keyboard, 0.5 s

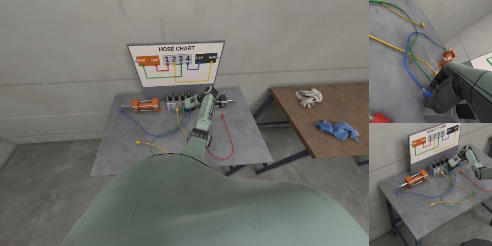R 41 777 620, -2 95 30, -100 0 -7, 6, tips 20 38 148, 22 73 150, 8 55 75, -13 52 67. Base. Head -20 57. Camera 831, 0 84 54, 100 0 0

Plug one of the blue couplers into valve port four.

> w1 x6 thumb 1 12 -5 index 2 -12 -6 middle 0 0 1 ring 0 0 1
